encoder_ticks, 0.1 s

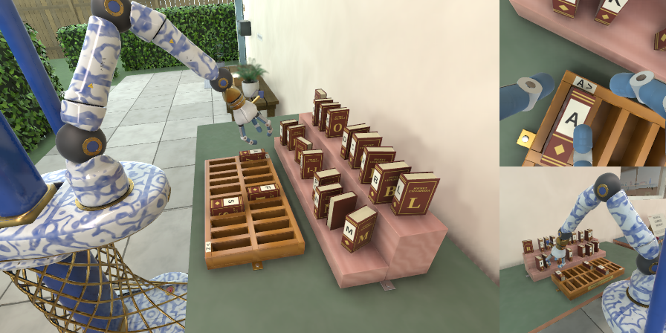R joints -48 28 -28 112 21 15 100, 564 206 996, 48 10 -87, -2 -99 -12, 53, tips 0 -35 146, 29 17 146, -30 17 146. Torso joints 579. Base. Camera 430 -666 1430, 8 83 -55, 99 -14 -7
1499,2369,1730,3319,2288,2219,3190,53,0,-35,146,29,17,146,-30,17,146,579,0,0,2048

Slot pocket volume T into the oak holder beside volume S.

1389,2395,1670,3413,2281,1943,3226,53,0,-35,146,30,17,146,-30,17,146,579,0,0,2048
